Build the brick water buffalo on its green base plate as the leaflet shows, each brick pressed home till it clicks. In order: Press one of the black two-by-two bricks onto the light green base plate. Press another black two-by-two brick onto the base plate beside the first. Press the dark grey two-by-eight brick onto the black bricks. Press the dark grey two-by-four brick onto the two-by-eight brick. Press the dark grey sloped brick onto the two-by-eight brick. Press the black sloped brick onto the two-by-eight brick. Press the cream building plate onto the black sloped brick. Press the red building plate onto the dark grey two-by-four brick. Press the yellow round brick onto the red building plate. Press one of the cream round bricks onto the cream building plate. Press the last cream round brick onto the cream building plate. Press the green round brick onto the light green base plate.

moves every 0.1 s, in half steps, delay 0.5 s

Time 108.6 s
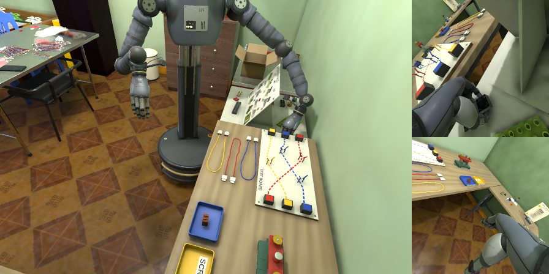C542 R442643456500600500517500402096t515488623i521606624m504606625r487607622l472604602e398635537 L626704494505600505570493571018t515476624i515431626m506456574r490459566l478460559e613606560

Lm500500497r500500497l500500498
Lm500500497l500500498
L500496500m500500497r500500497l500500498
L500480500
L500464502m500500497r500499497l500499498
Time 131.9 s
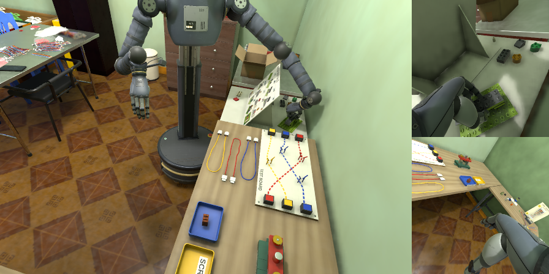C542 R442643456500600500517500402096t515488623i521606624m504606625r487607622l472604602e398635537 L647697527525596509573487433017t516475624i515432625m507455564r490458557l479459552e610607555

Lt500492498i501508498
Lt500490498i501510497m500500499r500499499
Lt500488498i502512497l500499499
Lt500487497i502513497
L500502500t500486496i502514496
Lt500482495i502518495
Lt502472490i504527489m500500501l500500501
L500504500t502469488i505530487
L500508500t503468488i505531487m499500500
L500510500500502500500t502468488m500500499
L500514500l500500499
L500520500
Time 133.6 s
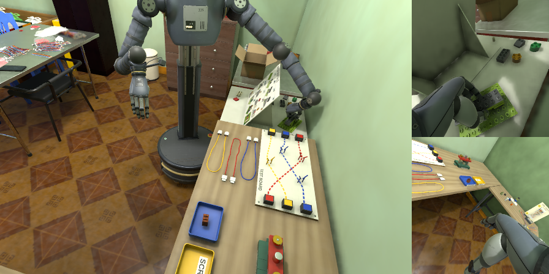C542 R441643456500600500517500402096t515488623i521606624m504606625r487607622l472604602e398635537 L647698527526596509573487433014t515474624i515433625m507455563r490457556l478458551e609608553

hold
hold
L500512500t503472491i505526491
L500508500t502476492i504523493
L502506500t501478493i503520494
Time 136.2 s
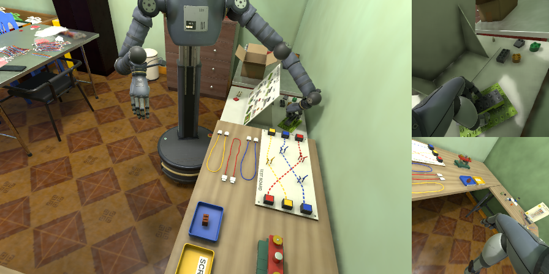C542 R442643456500600500517500402096t515488623i521606624m504606625r487607622l472604602e398635537 L647696527525596509572487432024t515480624i515427625m507457574r490460565l478460557e610607555

L468494541498534502500
L483496546497536508500
L493498551499536512500
L502498556502534516500
L506498560502534518500
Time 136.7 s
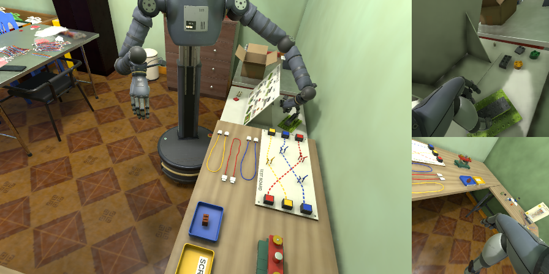C542 R442643456500600500517500402096t515488623i521606624m504606625r487607622l472604602e398635537 L639690531534594506564482426048t515496624i515410625m507457574r490460566l479461559e618600570

L513498563502534518500
L517500567504532520500
L521500568504530522500
L523502568504530522500
L525502570506532519500
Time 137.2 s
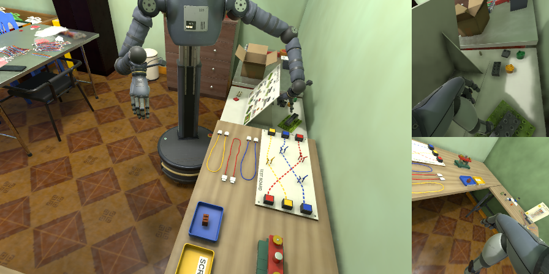C542 R442643456500600500517500402096t515488623i521606624m504606625r487607622l472604602e398635537 L637689544523597496539487409051t515498624i515409625m507457574r490460566l479461559e623592582

L527504570506532519500
L525506568506530519500
L522508562506530517500
L515508549503528514500
L511506533503524510500
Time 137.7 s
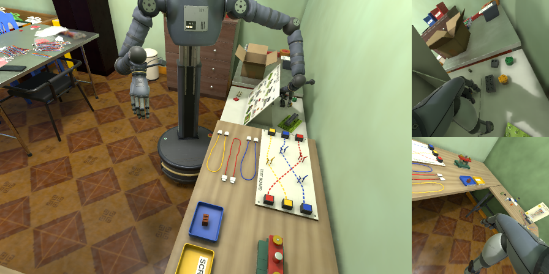C542 R442643456500600500517500402096t515488623i521606624m504606625r487607622l472604602e398635537 L642690563504600496512495401051t515498624i515408625m507457574r490460566l479461559e625583589

L506506519503516508500
L503506510502512504500
L500504504500508502500
L498502500500504502500
L500500500
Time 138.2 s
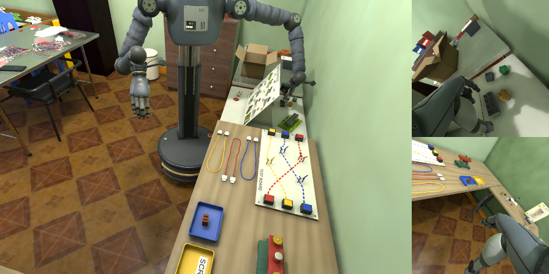C542 R442643456500600500517500402096t515488623i521606624m504606625r487607622l472604602e398635537 L647692577489599501487499401051t515498624i515408625m507457574r490460566l479461559e625579592

hold
hold
hold
L496512500
L494528501
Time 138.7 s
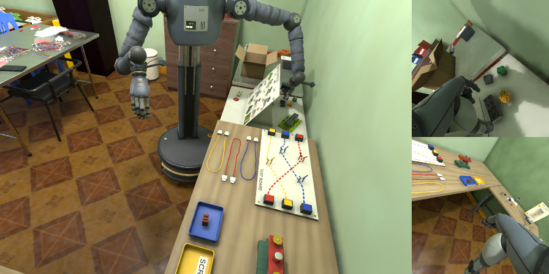C542 R442643456500600500517500402096t515488623i521606624m504606625r487607622l472604602e398635537 L647693579486599503480500402051t515498624i515408625m507457574r490460566l479461559e625580592

L494538501
L496540500
L498532500
L498524500
L500516500
L500510500
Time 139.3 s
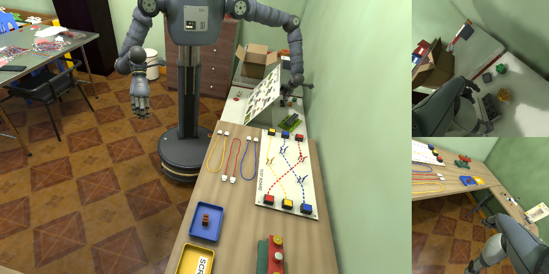C542 R442643456500600500517500402096t515488623i521606624m504606625r487607622l472604602e398635537 L646698579486599503481500402051t515498624i515408625m507457574r490460566l479461559e625584591

hold
hold
L500500500500498500500
hold
L500500500
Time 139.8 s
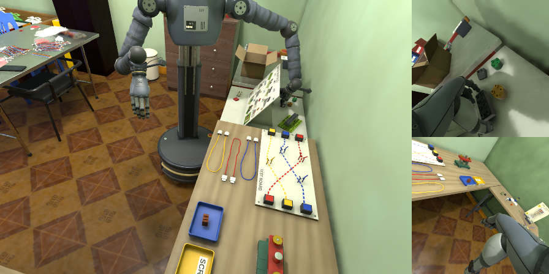C542 R442643456500600500517500402096t515488623i521606624m504606625r487607622l472604602e398635537 L646704579486599503481500402051t515498624i515408625m507457574r490460566l479461559e623590590

Lt500495500i500505500
Lt500487500i500512500
Lt500494500i500505500m500500499r500500499
Li500502500m499500500r499500500
Lt500496500i500505500
Lt501490500i501512500m500500497r500500498l500500498
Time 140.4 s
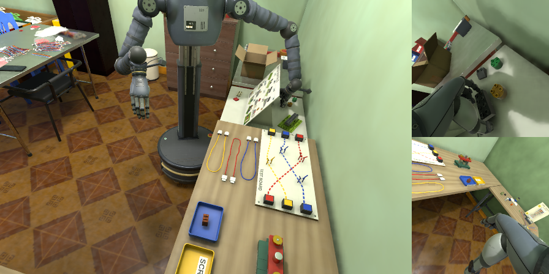C542 R442643456500600500517500402096t515488623i521606624m504606625r487607622l472604602e398635537 L646704579486599502481500402050t515498624i515409625m507457574r490460566l479461559e623590589

Lt501483499i501517499r500500497l501500497
Lm500500497
Lt500483498i501516498m500500497r500500497l501499497
Lm500500497r500500497
Lm500500497l500500498
Lt501483499m500500497r500499497l500500498
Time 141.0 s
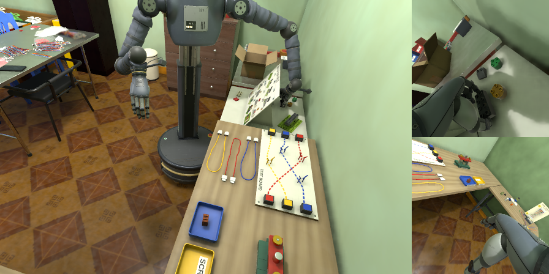C542 R442643456500600500517500402096t515488623i521606624m504606625r487607622l472604602e398635537 L646704579486599502481500402040t515491624i515416625m506457574r490460566l478461559e623590589

hold
L500496500m500500497r500499497l500499498
L500480500
L500464498
L497458492498504500500m500499498r500499498l500499498
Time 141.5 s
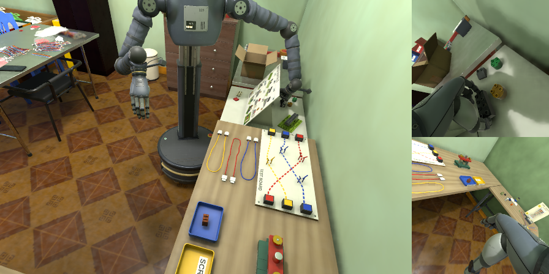C542 R442643456500600500517500402096t515488623i521606624m504606625r487607622l472604602e398635537 L646704579486599502481500402039t515490624i515417625m506457568r490460561l479460555e623590590

L492462479494508501500
L485468449492516501500
L478474422490524501500
L476472404492528501500
L481468397496532498500
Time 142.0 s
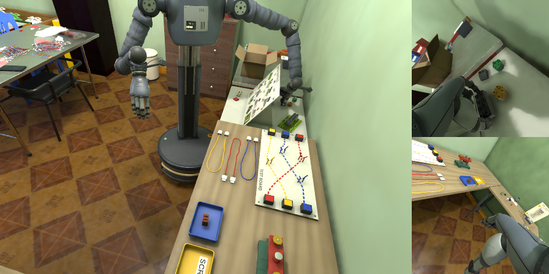C542 R442643456500600500517500402096t515488623i521606624m504606625r487607622l472604602e398635537 L646699578486599502481500402039t515490624i515417625m506457564r490459557l478459552e624584591

L489468393498532496500
L495470392500532496500
L503476391504530498500
L513482394508526497500
L521498407510520497500
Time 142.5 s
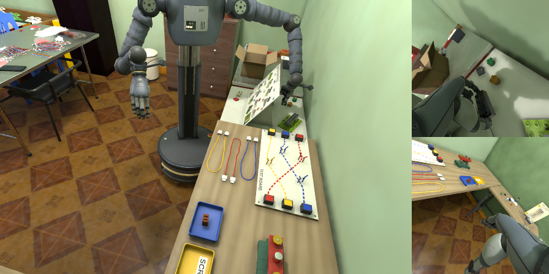C542 R442643456500600500517500402096t515488623i521606624m504606625r487607622l472604602e398635537 L642691563486599498465493406039t515490624i515417625m506456563r490458556l478458551e625582590

L523512427510516497500
L516526460506510497500
L507530485502506498500
L502526500
L500518502
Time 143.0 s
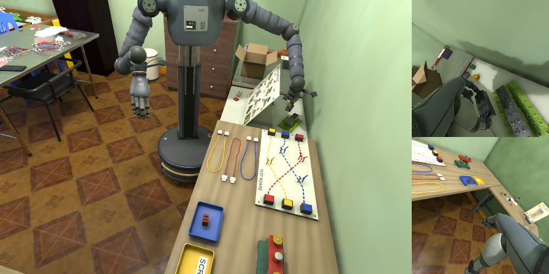C542 R442643456500600500517500402096t515488623i521606624m504606625r487607622l472604602e398635537 L642684535488599504441496420039t515490624i515417625m506456563r490458556l478458551e623592579

hold
hold
hold
hold
hold
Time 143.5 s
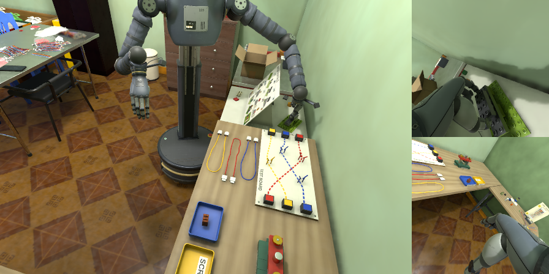C542 R442643456500600500517500402096t515488623i521606624m504606625r487607622l472604602e398635537 L645690525490599510434501425039t515490624i515417625m506456563r490458556l478458551e618601568

L500502502500500502500
L498504502
L498504502498500502500
L498504502
hold
L498504502
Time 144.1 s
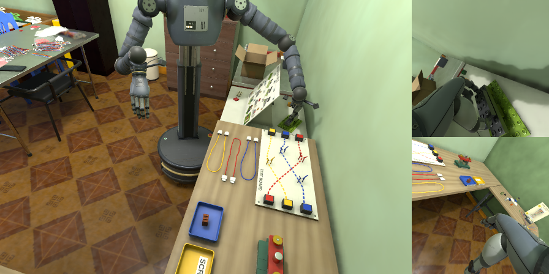C542 R442643456500600500517500402096t515488623i521606624m504606625r487607622l472604602e398635537 L645691525490599510434501425039t515490624i515417625m506456563r490458556l478458551e618601568

hold
L500502502
L500502500
L500504500
hold
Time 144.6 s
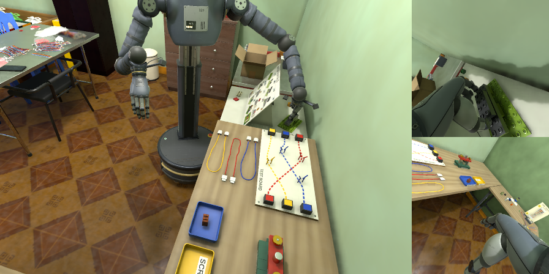C542 R442643456500600500517500402096t515488623i521606624m504606625r487607622l472604602e398635537 L645692525489599509434499425039t515490624i515417625m506456563r490458556l478458551e618601568

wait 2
Lt502474496i502525496r500499500l501500501
L500504500t503465493i503533493
L500508500t504464492i504534492
L500512500t503463492i504535492m500499500
L500516500
L500520500t504465492l500500499
L500524500t504467493i504533493
L500526500t503469494i504531494
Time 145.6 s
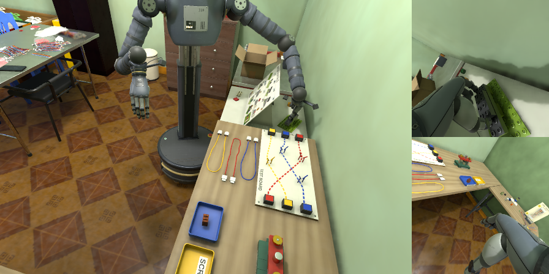C542 R441643456500600500517500402096t515488623i521606624m504606625r487607622l472604602e398635537 L645692525489599509434499425038t514490624i514418625m506456563r490457556l478458551e618601568

Lt503471495i504528495
Lt503473496i504526496
L498522502t503475497i504525497
Lt504476497i504524497
L498522502500500502500i504523497
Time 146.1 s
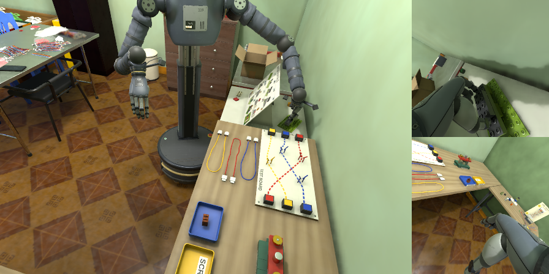C542 R441643456500600500517500402096t515488623i521606624m504606625r487607622l472604602e398635537 L645693525489599509434500425039t513490624i513418625m506455563r490457556l478458551e617602567

Lt503474496i503525496
Lt504470495i504528495
Lt504468494i504531494
L498520500t504470495i504529495
L498514500t503473496i503526496
L498508500t503476497i503523497
L500504500t502482499i502517499m500500499
L500502500t502487499i502513499
Lt500495500i500505500m501500500
Lt499500500i500499500m500500501
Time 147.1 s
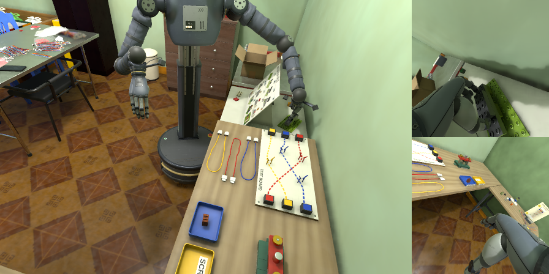C542 R441643456500600500517500402096t515488623i521606624m504606625r487607622l472604602e398635537 L645693525490599509434500425039t513490624i514418625m506455563r490457556l478458550e617602567

Lt500502500i500498500
Lt500503500i500497500
L498502500t500504500i500496500
Lt501504500i501494500m500501505r500500503l500502504
Lt501502500i501494500m500500506r500501504l500501503
Li501497500m500500506r500502507l501502505
Lt501500500i501500500m500500505r500501504l500501502
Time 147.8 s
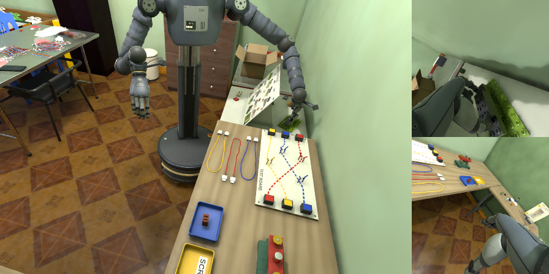C542 R442643456500600500517500402096t515488623i521606624m504606625r487607622l472604602e398635537 L645693525489599509434500425044t513493624i514415625m506455563r490457556l478458550e617602568

Li500501500m500501504r499499503l500500502
Li500501500m500501504r500500502l500500502
Lr500500502
L500496500
L500480500r500501501l500500502
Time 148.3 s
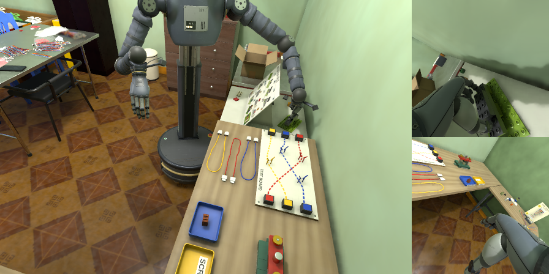C542 R442643456500600500517500402096t515488623i521606624m504606625r487607622l472604602e398635537 L645693525489599509434499425049t514496624i515409625m506455570r490459562l478460555e617602568

L500462504500498498500r500501501
L500454518496494496500r500501501
L500456540489486493500t500495500i500505500l501501501
L504462574485474488500t500487500i500513500
L502470602484464484500i500513500
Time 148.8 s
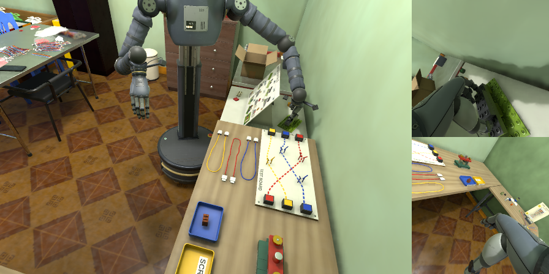C542 R442643456500600500517500402096t515488623i521606624m504606625r487607622l472604602e398635537 L645692525489599509434499425049t515496624i515410625m506456574r490459565l478460558e618601568

L504478612488456483500t500496500i500504500
L503484608492452485500t500500501i500502500
L504490598495450488500t500498500i500501500
L505496592497448492500i500502500
L509500586499448494500i500504500
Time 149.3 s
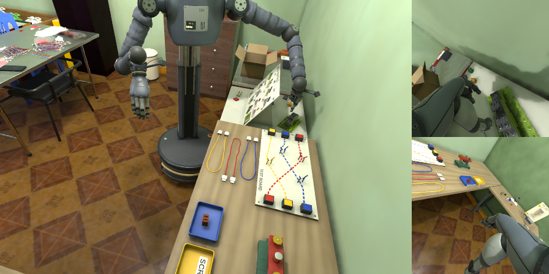C542 R442643456500600500517500402096t515488623i521606624m504606625r487607622l472604602e398635537 L646682536496600500445498416036t515488624i515419625m506456574r490460566l479461560e623591579

L510502581502448496500t501492499i501510499m500500498r500500498l500499498
L510506575502448498500t500499500i499500500m500501500r500500501l500499500
L509510571500448498500t500501500i500497500m500500501r500500501
L513512567500448500500m500500501l500500501
L515514563498450502500i500498500
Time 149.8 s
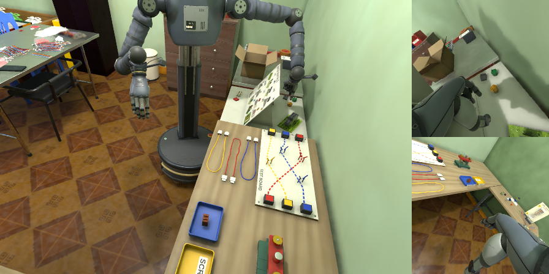C542 R442643456500600500517500402096t515488623i521606624m504606625r487607622l472604602e398635537 L647679565511599495491496400029t515483624i515424625m506456574r490460566l479461560e626572593

L514516559496450504500
L514518557496448504500
L517524550494450505500
L519526544492452505500
L518526536490458503500
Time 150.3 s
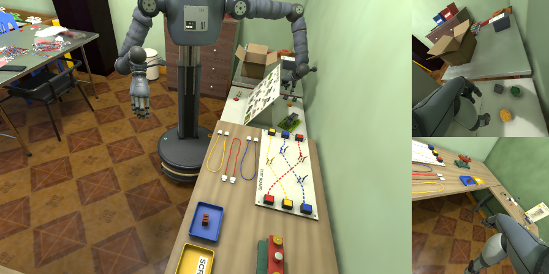C542 R442643456500600500517500402096t515488623i521606624m504606625r487607622l472604602e398635537 L651682584513599501538496408028t515483624i515424625m506457574r490460566l479461559e626569594

L515526529490466503500
L514524519492476503500
L511520511492486501500
L507514505
L502510504498500500500
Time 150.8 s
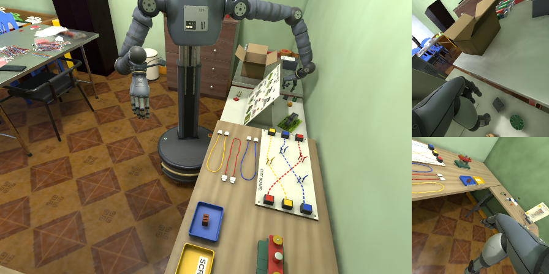C542 R442643456500600500517500402096t515488623i521606624m504606625r487607622l472604602e398635537 L655688597509600500575494434028t515483624i515424625m506457574r490460566l479461559e626575595

hold
hold
hold
L502514500
L504528500
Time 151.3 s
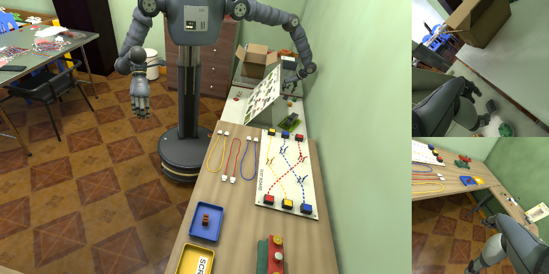C542 R442643456500600500517500402096t515488623i521606624m504606625r487607622l472604602e398635537 L658693600508600495582491443028t515483624i515424625m506457574r490460566l479461559e624582595

L502538498
L502540498
L500534500
L500524500
L502514500
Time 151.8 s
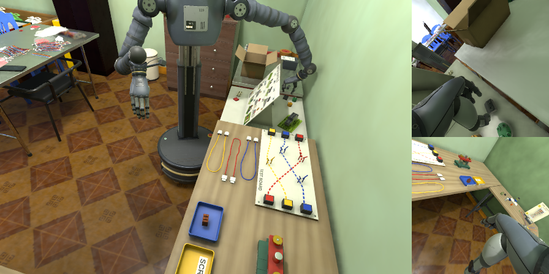C542 R442643456500600500517500402096t515488623i521606624m504606625r487607622l472604602e398635537 L658696600507600495582491443028t515483624i515424625m506457574r490460566l479461559e624586594

L500510500
hold
L500502500
hold
hold
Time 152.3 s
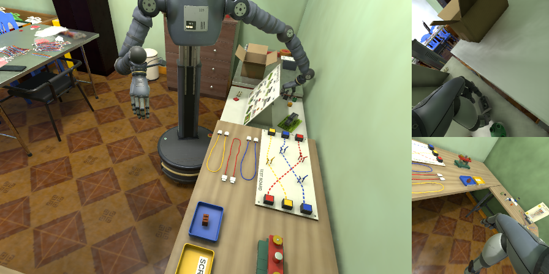C542 R442643456500600500517500402096t515488623i521606624m504606625r487607622l472604602e398635537 L658703600507600495582491443028t515483624i515424625m506457574r490460566l479461559e621596592

Lt500496500i500504500
L498500498t500488500i500512500
Lt500488500
Lt500499500i500502500
Lt501495498i501505498m500500499r500500499l500500499
L500500500t501489497i502512497m500500497r500500497l501500497
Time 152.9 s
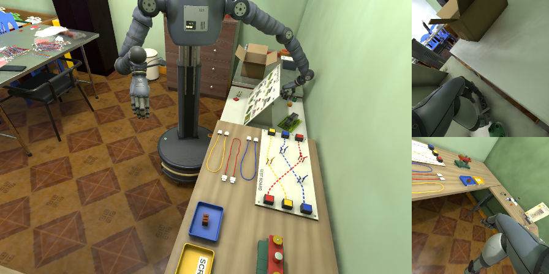C542 R442643456500600500517500402096t515488623i521606624m504606625r487607622l472604602e398635537 L658704600507600495582491443028t515483624i515424625m506457574r490460566l478461559e620598591

Lt501485496i502514496
Lm500500497r500500497
Lt501485496i501514496m500500497r500500497l500500498
Lm500500497r500500497l500500498
L500498500m500500497r500500497l500499498
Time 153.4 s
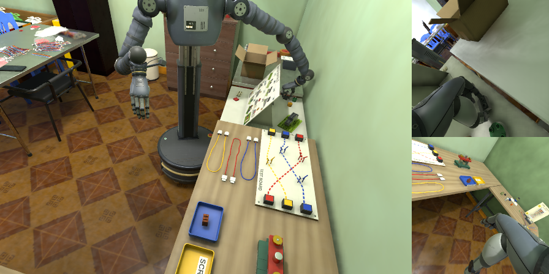C542 R442643456500600500517500402096t515488623i521606624m504606625r487607622l472604602e398635537 L658704600507600495582491443017t515476624i515431625m506457574r490460566l478461559e620598591

L500486500500498500500m500500497r500500497l501499498
L498476498500494500500
L489472495500480498500m500500497r500499498l500499498
L481476488501466494500
L474474479503458492500
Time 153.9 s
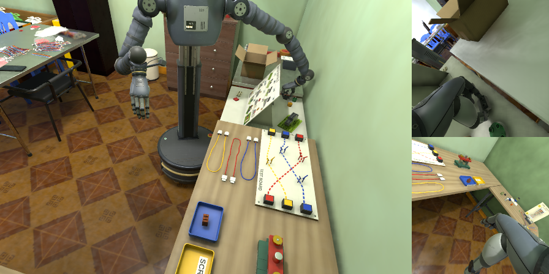C542 R442643456500600500517500402096t515488623i521606624m504606625r487607622l472604602e398635537 L658704600507600495582491443015t515474624i515433625m506456569r490460561l479460555e620598591

L467472469505452489500m500499498r499499498l500499498
L468468461505450491500
L469470457505450491500
L475472454505448493500r500498499
L479474452503448494500
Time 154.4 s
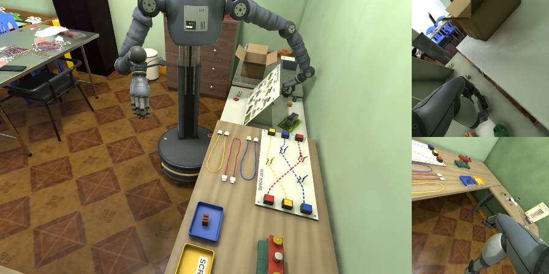C542 R442643456500600500517500402096t515488623i521606624m504606625r487607622l472604602e398635537 L656699598510599497589489455015t515474624i515433625m506456565r490459558l479459552e623589594

L485476449504450496500
L487476449504450498500
L491478449502448498500
L495480450502448498500
L497482450502450498500
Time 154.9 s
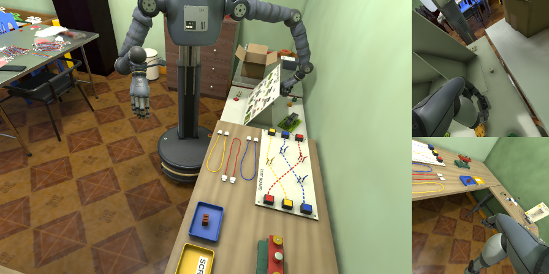C542 R442643456500600500517500402096t515488623i521606624m504606625r487607622l472604602e398635537 L648691587518598510598482503015t515474624i515433625m506455563r490458556l478458551e626573595

L499482450500450498500
L501484452498450500500
L503486453498450500500
L507488453498450500500
L507488453498450500500
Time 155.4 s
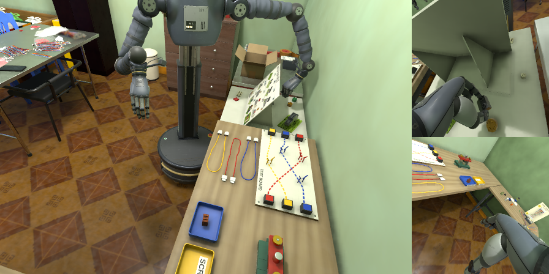C542 R442643456500600500517500402096t515488623i521606624m504606625r487607622l472604602e398635537 L646685574513597520586478546015t515474624i515433625m506455563r490457555l478458550e626567595

L507490455496450498500
L510492457496450498500
L510492459496450498500
L510492461496450496500
L510494463496452496500
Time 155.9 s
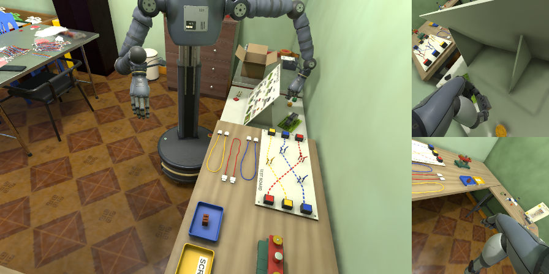C542 R442643456500600500517500402096t515488623i521606624m504606625r487607622l472604602e398635537 L646681561503597523556479580015t515474624i515433625m506455563r490457555l478458550e626565595

L512496465496452496500
L513498467494450497500
L511500469493450495500
L509502471495452494500
L509502471495452494500
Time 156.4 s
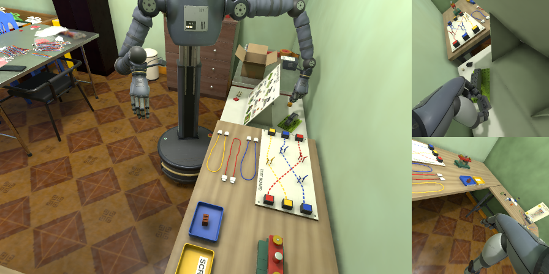C542 R442643456500600500517500402096t515488623i521606624m504606625r487607622l472604602e398635537 L648679551495598520518481597015t515474624i515433625m506455563r490457555l478458550e626562595

L509504475495456494500
L508506481497462494500
L506508483497464494500e504504481
L504510483497460494500e503510488
L505518485497458494500
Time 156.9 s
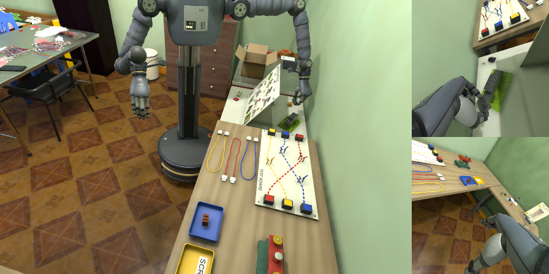C542 R442643456500600500517500402096t515488623i521606624m504606625r487607622l472604602e398635537 L651679541491599512468486594015t515474624i515433625m506455563r490457555l478458550e626561595

L503528490498464496500
L501534494500476496500
L500536496500488498500
L498534496
L498524498
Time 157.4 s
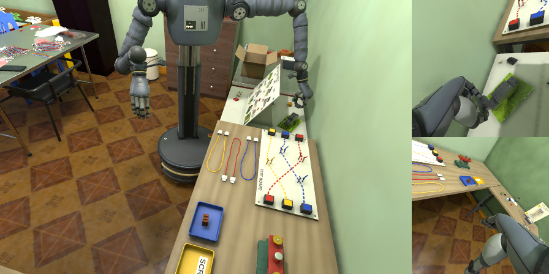C542 R442643456500600500517500402096t515488623i521606624m504606625r487607622l472604602e398635537 L653681536493600506435491576015t515474624i515433625m506455563r490457555l478458550e627565593

L498514498
hold
Lt500486497
hold
hold
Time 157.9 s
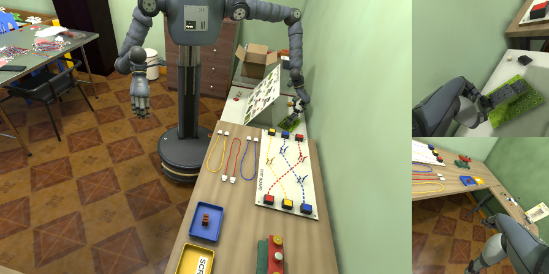C542 R442643456500600500517500402096t515488623i521606624m504606625r487607622l472604602e398635537 L653690535494600504425493565015t515474624i515433625m506455563r490457555l478458550e625577597

hold
L496502498498502500500
L494502497498504498500
L496502498
L500502500500502500500
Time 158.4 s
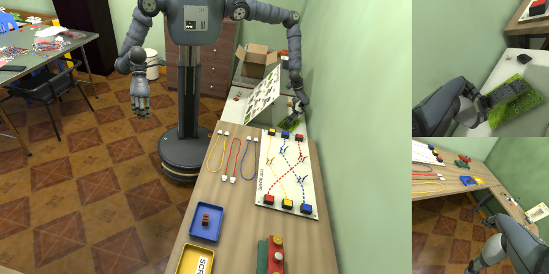C542 R442643456500600500517500402096t515488623i521606624m504606625r487607622l472604602e398635537 L653691535494600504425493565015t514474624i515433625m506455563r490457555l478458550e625578597

L500504500
L500504500
L502504500
hold
L502502500
